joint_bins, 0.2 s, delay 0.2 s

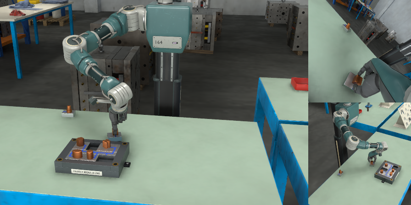R joints 72 33 -100 85 96 -101 -146, 434 -152 43, 0 -1 -100, -93 -36 1, 16, tips 15 26 125, 15 69 126, 6 44 74, -10 40 66, -21 39 59. Torso joints 745. Base. Camera 1720 230 698, -92 -15 -37, -17 99 1

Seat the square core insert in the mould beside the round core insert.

128 128 128 128 128 128 128 0 128 134 125 129 121 125 128 128 128 128 128 128 128 128 128 128 128 128 128
